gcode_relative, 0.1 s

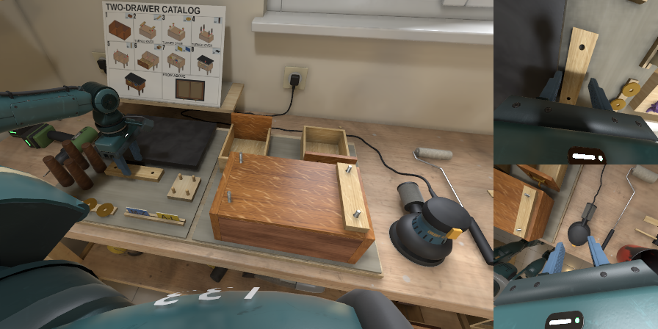R 534 -226 311, 18 24 -95, 79 -61 -1, 44. L 378 539 72, 0 0 -100, -96 -27 0, 51. Base. Head 26 45. Camera 102 36 540, 63 31 -71, 44 -90 0

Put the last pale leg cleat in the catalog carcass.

T2 G91 G1 X-0.2 Y-0.6 Z-2.9 A-0.2 B-0.1 C-0.3 S51.1
